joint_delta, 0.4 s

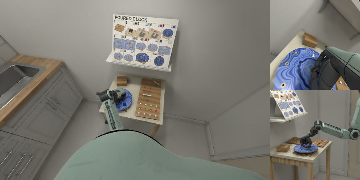R joints -6 10 104 -30 -86 45, 618 -40 45, 2 -4 -100, 71 -71 4, 11, tips 22 35 128, 24 77 131, 8 53 89, -13 49 79. Torso joints 710. Base. Head -17 53. Camera 101 -22 822, 58 -18 -80, -30 -96 0

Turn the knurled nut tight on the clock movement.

R592464545728613148501t500499500m500500501r500500500 B500500500 E500500
